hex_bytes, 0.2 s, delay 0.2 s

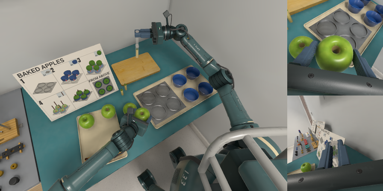R -23 431 600, -100 0 -6, -6 2 100, 12. L 6 642 269, 36 58 73, 90 -1 -44, 76. Base. Camera 774, 2 86 51, 100 -2 0

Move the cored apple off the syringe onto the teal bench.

800800800800800800FFF73F7FF887800800800632800800800
